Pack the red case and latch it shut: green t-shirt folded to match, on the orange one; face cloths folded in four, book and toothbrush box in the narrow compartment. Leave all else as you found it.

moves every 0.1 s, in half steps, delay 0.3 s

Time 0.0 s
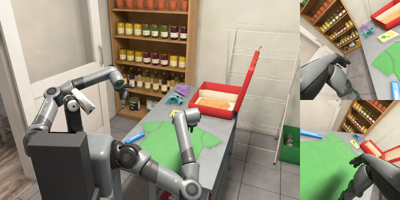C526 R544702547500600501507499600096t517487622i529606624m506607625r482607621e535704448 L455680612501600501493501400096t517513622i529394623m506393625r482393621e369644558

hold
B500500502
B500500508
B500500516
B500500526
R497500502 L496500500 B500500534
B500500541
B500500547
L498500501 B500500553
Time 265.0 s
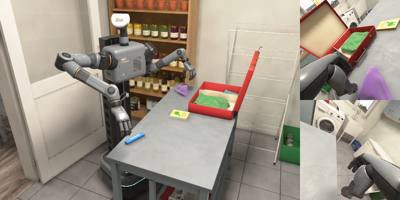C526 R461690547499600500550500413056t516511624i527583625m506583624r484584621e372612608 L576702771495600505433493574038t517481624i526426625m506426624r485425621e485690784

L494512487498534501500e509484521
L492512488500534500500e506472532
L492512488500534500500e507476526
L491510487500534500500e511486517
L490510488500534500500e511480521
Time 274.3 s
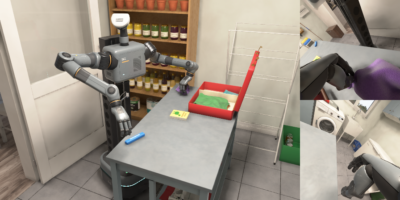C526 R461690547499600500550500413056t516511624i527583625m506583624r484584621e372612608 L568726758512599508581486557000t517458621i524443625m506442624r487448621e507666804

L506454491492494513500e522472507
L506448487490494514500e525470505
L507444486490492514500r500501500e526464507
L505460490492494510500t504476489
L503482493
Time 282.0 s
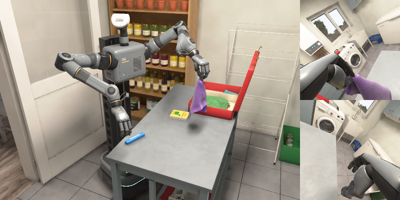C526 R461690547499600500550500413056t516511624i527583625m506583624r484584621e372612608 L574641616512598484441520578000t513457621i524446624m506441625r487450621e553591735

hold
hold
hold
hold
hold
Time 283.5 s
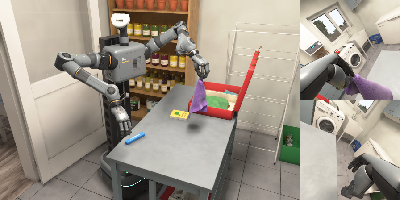C526 R461690547499600500550500413056t516511624i527583625m506583624r484584621e372612608 L574641616512598484441520578000t513457621i524446624m506441625r487450621e553591735

hold
hold
hold
hold
hold
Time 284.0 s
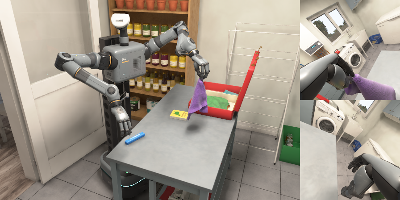C526 R461690547499600500550500413056t516511624i527583625m506583624r484584621e372612608 L574641616512598484441520578000t513457621i524446624m506441625r487450621e553591735

hold
hold
hold
hold
hold
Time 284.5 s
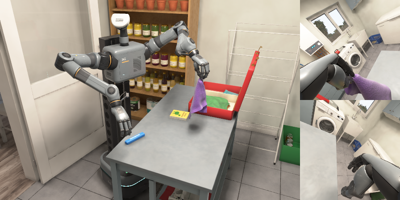C526 R461690547499600500550500413056t516511624i527583625m506583624r484584621e372612608 L574641616512598484441520578000t513457621i524446624m506441625r487450621e553591735

hold
hold
hold
hold
hold
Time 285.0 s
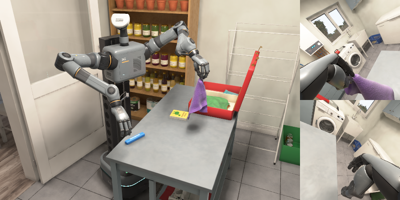C526 R461690547499600500550500413056t516511624i527583625m506583624r484584621e372612608 L574641616512598484441520578000t513457621i524446624m506441625r487450621e553591735

hold
hold
hold
hold
hold
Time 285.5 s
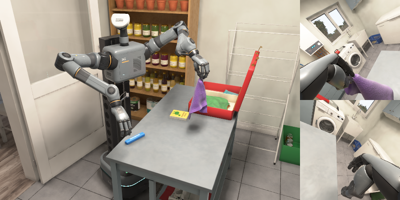C526 R461690547499600500550500413056t516511624i527583625m506583624r484584621e372612608 L574641616512598484441520578000t513457621i524446624m506441625r487450621e553591735

hold
hold
hold
hold
hold
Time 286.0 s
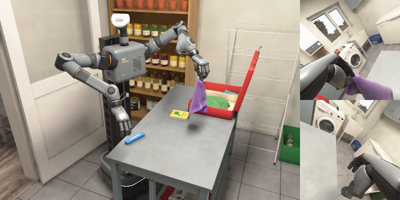C526 R461690547499600500550500413056t516511624i527583625m506583624r484584621e372612608 L574641616512598484441520578000t513457621i524446624m506441625r487450621e553591735

hold
hold
hold
hold
hold
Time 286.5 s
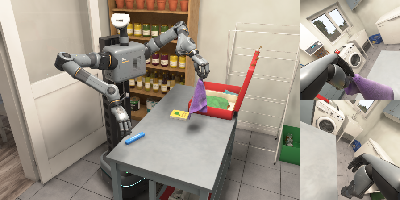C526 R461690547499600500550500413056t516511624i527583625m506583624r484584621e372612608 L574641616512598484441520578000t513457621i524446624m506441625r487450621e553591735

hold
hold
hold
hold
hold
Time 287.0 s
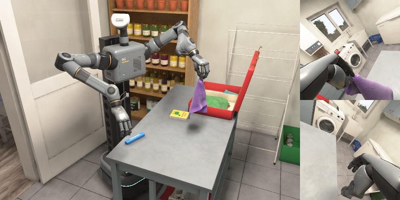C526 R461690547499600500550500413056t516511624i527583625m506583624r484584621e372612608 L574641616512598484441520578000t513457621i524446624m506441625r487450621e553591735

hold
hold
hold
hold
hold
